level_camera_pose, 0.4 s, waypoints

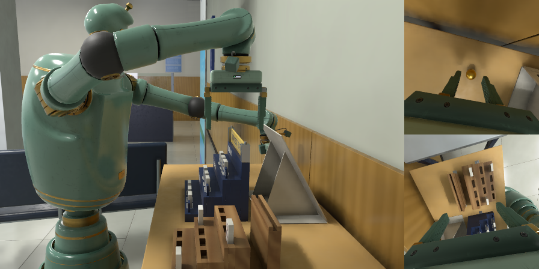R 75 118 824, 0 100 0, -100 0 -5, 108. L 299 395 1444, 20 98 1, 6 0 -100, 48. Base. Camera 441, 0 17 99, 100 -1 0
R519529456500600500400500495108 L575599611520598501506500400048 B500500500

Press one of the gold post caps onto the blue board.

L575605611521598501506499400008
